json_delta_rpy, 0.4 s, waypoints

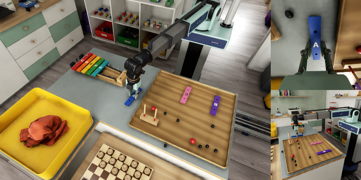R 764 -204 21, 0 0 -100, 9 100 0, 29. Camera 1326 92 812, -58 -29 -76, -45 89 0

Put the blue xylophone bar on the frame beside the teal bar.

{"arm": {"position": {"x": -1.2, "y": -3.9, "z": 22.0}, "grip": 0.02}}
